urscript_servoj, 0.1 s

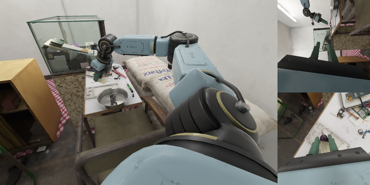R joints 119 77 -120 91 -89 60 13, 511 -506 803, 48 2 -88, 2 -100 -1, 29. L joints 23 5 -23 112 -106 57 33, 439 -64 837, 25 -97 0, 28 8 -96, 25. Torso joints 56. Camera 60 -80 1106, 36 -74 -57, -90 -44 0
servoj([2.0781, 1.3369, -2.0902, 1.5883, -1.5560, 1.0517, 0.2279]) # right
rq_move(189) # right
servoj([0.3973, 0.0862, -0.3965, 1.9488, -1.8521, 0.9974, 0.5785]) # left
rq_move(196) # left
set_torso([0.056])

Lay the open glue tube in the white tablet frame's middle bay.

servoj([2.0751, 1.3371, -2.1532, 1.5971, -1.5721, 0.9838, 0.2386]) # right
rq_move(200) # right
servoj([0.3961, 0.0863, -0.3965, 1.9478, -1.8507, 0.9967, 0.5760]) # left
